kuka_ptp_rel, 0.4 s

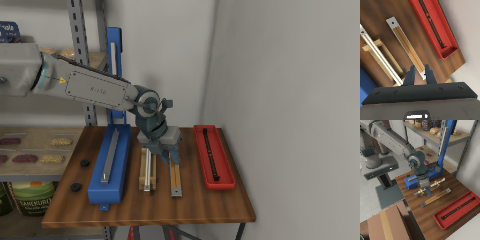R joints -10 42 19 79 -24 39 -26, 698 252 89, 38 11 -92, 84 -45 29, 25. Torso joints 469. Base. Camera 636 -307 575, 12 84 -53, 99 -10 7

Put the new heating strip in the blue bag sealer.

PTP_REL {A1 4.31, A2 -5.24, A3 6.09, A4 11.00, A5 -2.17, A6 -3.23, A7 -15.24}
GRIP(28.8)
